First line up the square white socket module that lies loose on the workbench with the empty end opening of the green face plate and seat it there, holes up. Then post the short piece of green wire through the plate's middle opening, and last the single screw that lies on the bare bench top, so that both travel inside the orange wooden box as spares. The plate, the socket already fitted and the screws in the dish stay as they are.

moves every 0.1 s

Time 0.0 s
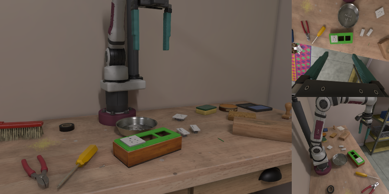C512 R502501397500600500589500545080

R500500500500500500492
R502503503500502500500
R504507511500505500500
R509513523500508500500
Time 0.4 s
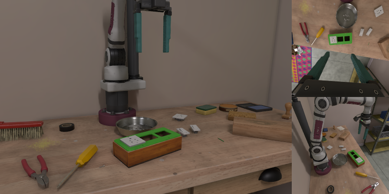C512 R504503400500600500591500540072

R514519534500511500500
R517525542500513500500
R518527546501514500500
R518528548501514499500
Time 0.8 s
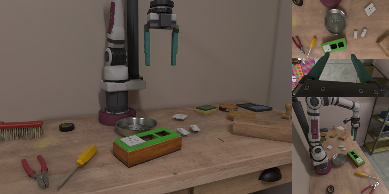C512 R511513417499600499597501522072

R518529548501514499500
R519530548501514499500
R519530547501514499500
R518530547501514499500
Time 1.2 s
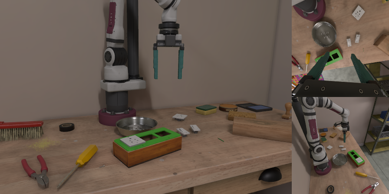C512 R519526437500600499600500502072

R518530547501514499500
R518531547501514499500
R518532547501514499500
R518533545502514499500
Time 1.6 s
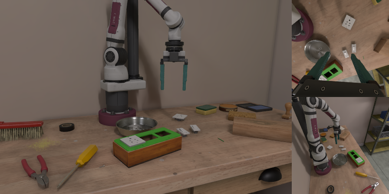C512 R527540456499600498598500482072

R518533545502514499500
R518535544501514499500
R517537543501513499500
R516539539502513499500
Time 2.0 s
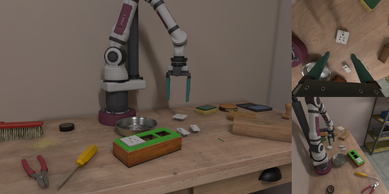C512 R533553472499600498594500465072

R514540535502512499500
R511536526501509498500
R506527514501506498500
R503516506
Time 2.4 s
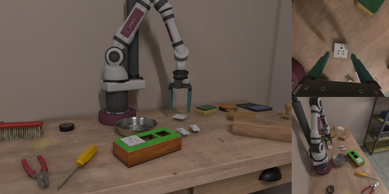C512 R537568483500600499588500452072

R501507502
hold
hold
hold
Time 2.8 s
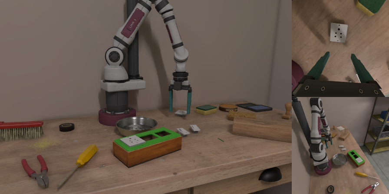C512 R538569483500600500588500452072

hold
hold
hold
R503500508
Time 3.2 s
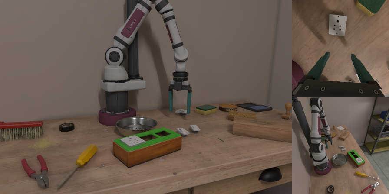C512 R538569484500600500587500452072

R506500516
R508501524500501500500
R510501529
R511500532
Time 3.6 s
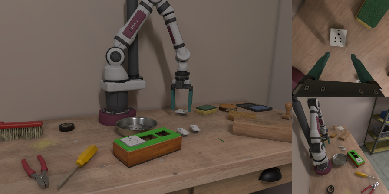C512 R541570493500600499587499451072

R510500531501501500500
R509501527
R507501521
R504500512
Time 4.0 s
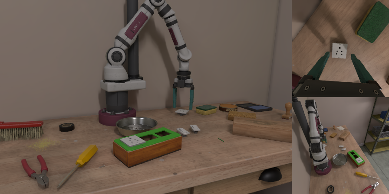C512 R545570504500600499587499450072

hold
hold
hold
hold
hold
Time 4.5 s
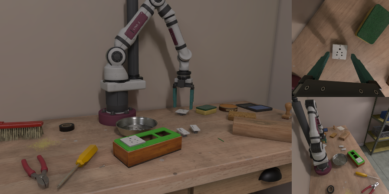C512 R545570505500600500587500450072

hold
R500505502
R499509503
R499511502
R499509501
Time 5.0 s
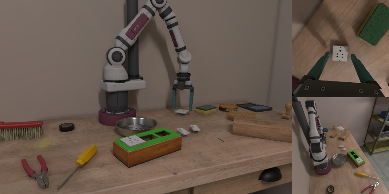C512 R545573506500600500587500450072

R500505500
R500502500
hold
R500500500500500500460
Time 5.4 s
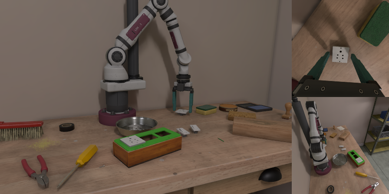C512 R545574506500600500587500450072

R500500500500500500460
R500500500500500500460
R500500500500500500460
R500500500500500500490
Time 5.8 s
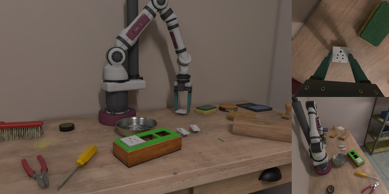C512 R545574506500600500587500450053

R500500500500500500490
R500500500500500500490
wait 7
R500500501
hold
hold
hold
R500492500500499500500
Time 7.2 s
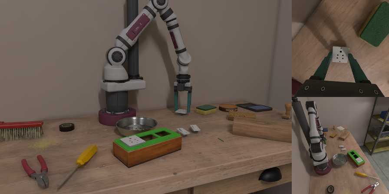C512 R545574506500600500587500450053

R500482499500497500500
R498469493500492500500
R495461485500487501500
R490465470500484501500
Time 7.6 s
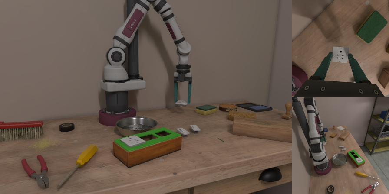C512 R544560501501600501593500463053

R486475457499483501500
R483488450499483500500
R482496447498483500500
R482500445498483501500
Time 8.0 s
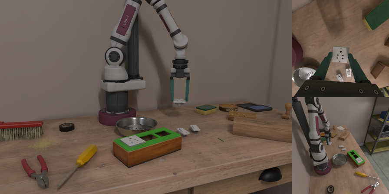C512 R536556481501600501599499487053

R482500444498484501500
R482500444498484500500
R481500445498483500500
R481501445498483501500
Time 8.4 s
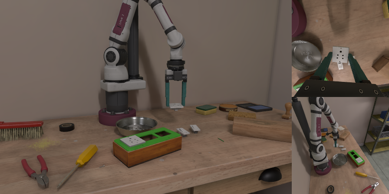C512 R528556458501600502599499511053

R482501445498483501500
R482500444498483501500
R482500444498483501500
R481501445498483501500
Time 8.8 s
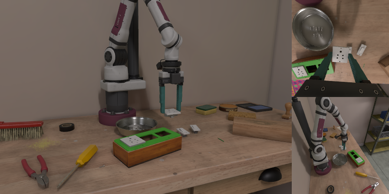C512 R521556435501600502594499535053

R481501445498484501500
R482502447498485501500
R484504451498486501500
R488508465498490500500
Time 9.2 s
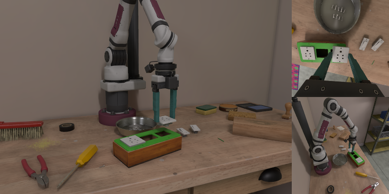C512 R513557414500600501584499553053

R493510479499494500500
R497507490499497501500
hold
hold
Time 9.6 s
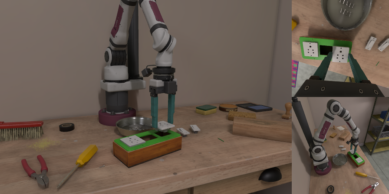C512 R512559411500600500582500557053

hold
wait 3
R500502500
R500503500
R500504500
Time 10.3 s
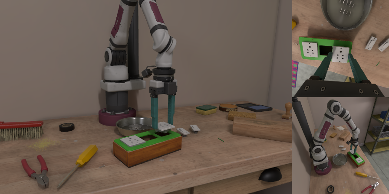C512 R512560411500600500582500557053

R501505500
R500506500
R500507500
R500508500
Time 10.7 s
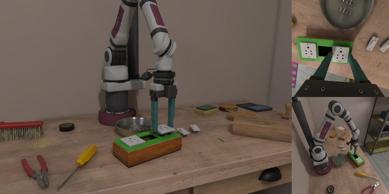C512 R512562411500600500582500557053

R500510500
R500512500
R500512500
R500510500
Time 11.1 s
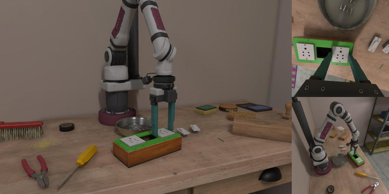C512 R512566411500600500582500557053

R500509501
R500506501
R500501501
R500499501
R500498500
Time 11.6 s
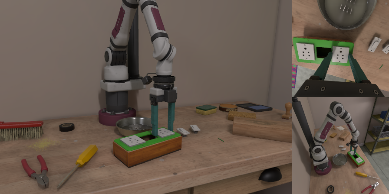C512 R512566411500600500582500557053

hold
hold
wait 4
R500500500500499500510
R500501500500499500508
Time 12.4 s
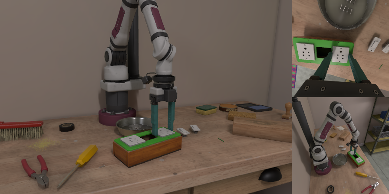C512 R512565411500600500582500557055

R500500500500500500500
hold
R500499500
R500493500
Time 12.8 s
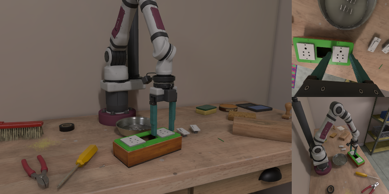C512 R512565411500600500582500557061

R503485501500501500460
R516480505500503500460
R530481509500504500472
R539488512500505500500
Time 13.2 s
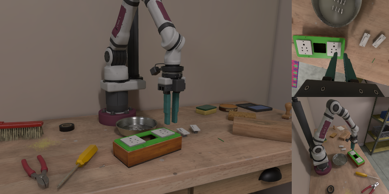C512 R521557413500600500585500553019

R544496513500506500500
R546500514500506499500
R547501515501506499500
R548501515501506499500
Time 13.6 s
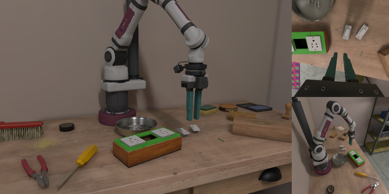C512 R540557419499600500589501546019

R548503514500506499500
R546508514500506499500
R544514514501506498500
R538523512501506498500
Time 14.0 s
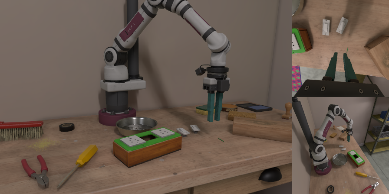C512 R559561425499600500593501538019

R530530509500505499500
R518529505500503499500
R508522502
R502512500
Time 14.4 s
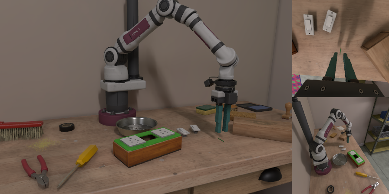C512 R565572426499600500594500534019

R500505500
R500501500
hold
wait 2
R499508500500501500500
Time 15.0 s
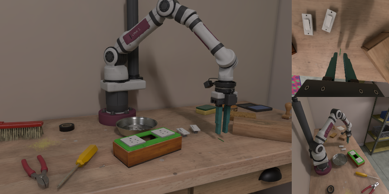C512 R565572426500600500594500534019

R499516500
R500517500500501500500
R500512500
R500507500
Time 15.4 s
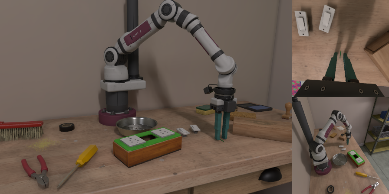C512 R565578426500600500594500533019

hold
hold
R500500500500500500481
hold
hold
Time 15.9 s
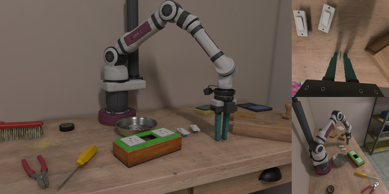C512 R565579426500600500594500533014

hold
hold
hold
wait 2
R500492500
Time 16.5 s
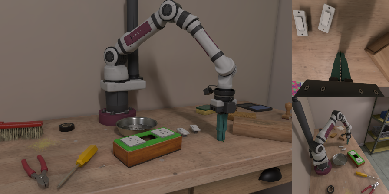C512 R565578426500600500594500533002

R499482500500501500500
R494470498500502500500
R487462495500503500500
R476463491500503500500
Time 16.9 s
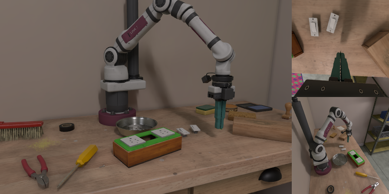C512 R561565425501600500595499530002

R465470487500503500500
R457481484500503501500
R452491482500503501500
R451498481500503501500
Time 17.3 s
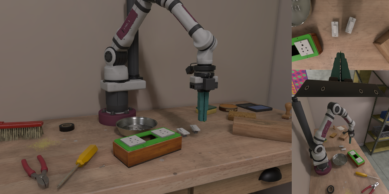C512 R543558418502600500597498526002

R450500481500503501500
R450500482500503502500
R450500482500504502500
R451501481500504501500
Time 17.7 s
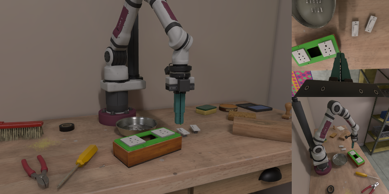C512 R523558411501600500598499521002

R450501481500503501500
R452503482499503502500
R455506484
R468510488500502501500
